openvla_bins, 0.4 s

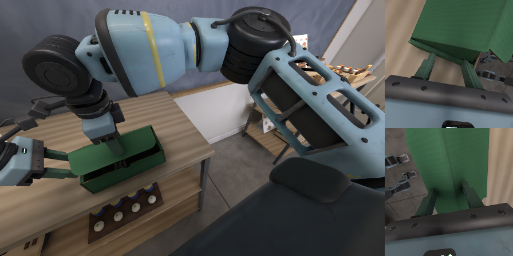R -212 38 358, -7 65 76, -48 -69 54, 56. L -352 111 376, 39 39 84, 64 54 -55, 56. Base. Camera 430, 0 -74 -68

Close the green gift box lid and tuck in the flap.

130 135 130 139 124 133 128 130 136 139 123 150 151 130 128 128 128
